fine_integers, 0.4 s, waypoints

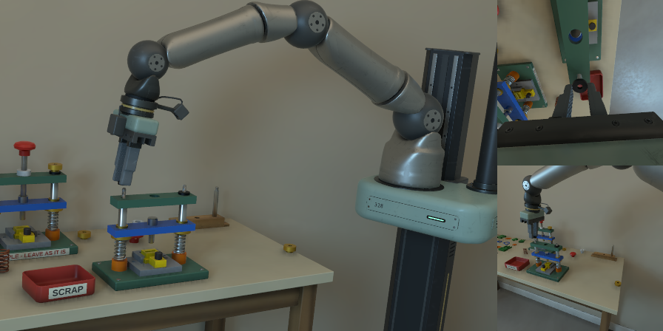R 694 -298 1002, 16 -6 -99, 35 94 0, 22. Base. Camera 1640 654 1304, -80 -56 -19, -59 80 9
69442,-29800,100177,5324,29253,-428,2222,0,0,0

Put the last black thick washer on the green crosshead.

69405,-29743,99103,5384,29246,-454,0,-26,-33,7
